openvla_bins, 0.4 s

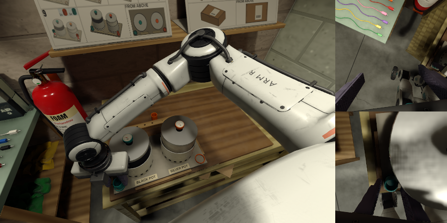R -171 237 473, 0 68 73, 100 -6 6, 45. L -446 107 134, 0 68 73, 63 -57 53, 128. Base. Head -26 47. Camera 1329, 0 -68 -73

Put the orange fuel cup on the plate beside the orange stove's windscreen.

131 103 93 128 128 128 90 128 128 128 128 128 128 255 128 128 128 128 128
